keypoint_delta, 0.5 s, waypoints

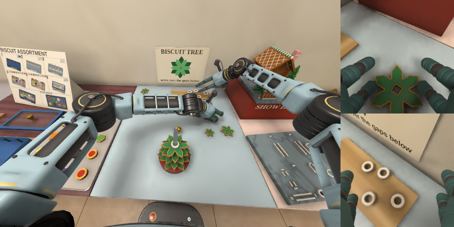R 219 379 590, -42 72 55, 80 0 60, 112, tips 19 -66 132, 19 66 131, -19 66 131, -19 -66 131. L 224 426 411, 68 60 41, 52 -1 -85, 59, tips 19 39 128, 19 -37 130, -19 -37 128, -19 37 130. Base. Head 3 47. Camera 458, 0 73 68, 100 0 0

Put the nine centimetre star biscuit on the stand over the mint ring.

R499499499i500500500m500501500 L505517503491501515508500487t500494489i500506488m500500496r500501496 B500500500 E501500
